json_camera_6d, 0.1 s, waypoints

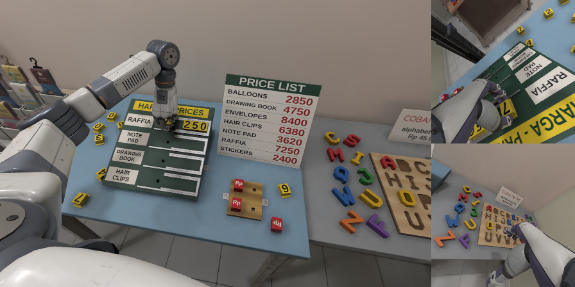R 530 175 418, 0 65 76, 57 -62 53, 96, tips 15 -12 123, 21 106 124, 4 106 125, -13 107 122, -28 104 102. L -166 -84 739, 6 36 93, 16 -92 34, 30, tips 15 -24 124, 24 -69 125, 7 -69 126, -10 -43 56, -22 -42 51. Base. Head 25 49. Camera 639, 0 -65 -76
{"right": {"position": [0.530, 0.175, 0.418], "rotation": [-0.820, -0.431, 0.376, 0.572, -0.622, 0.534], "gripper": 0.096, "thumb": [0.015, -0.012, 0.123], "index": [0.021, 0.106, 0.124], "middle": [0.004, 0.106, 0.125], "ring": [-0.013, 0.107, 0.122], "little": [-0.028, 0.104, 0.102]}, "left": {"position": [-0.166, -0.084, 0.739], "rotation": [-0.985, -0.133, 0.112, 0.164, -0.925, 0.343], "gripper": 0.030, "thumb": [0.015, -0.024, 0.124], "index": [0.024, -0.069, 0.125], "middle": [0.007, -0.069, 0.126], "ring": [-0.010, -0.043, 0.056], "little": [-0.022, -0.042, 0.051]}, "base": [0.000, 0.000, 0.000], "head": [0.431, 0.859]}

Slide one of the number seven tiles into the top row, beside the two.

{"right": {"position": [0.530, 0.176, 0.418], "rotation": [-0.824, -0.426, 0.372, 0.566, -0.622, 0.542], "gripper": 0.096, "thumb": [0.015, -0.012, 0.123], "index": [0.021, 0.106, 0.124], "middle": [0.004, 0.106, 0.125], "ring": [-0.013, 0.107, 0.122], "little": [-0.028, 0.104, 0.102]}, "left": {"position": [-0.162, -0.079, 0.745], "rotation": [-0.985, -0.132, 0.112, 0.162, -0.925, 0.343], "gripper": 0.014, "thumb": [0.016, -0.033, 0.122], "index": [0.023, -0.064, 0.124], "middle": [0.006, -0.064, 0.124], "ring": [-0.010, -0.043, 0.056], "little": [-0.021, -0.041, 0.052]}, "base": [0.000, 0.001, 0.000], "head": [0.430, 0.859]}
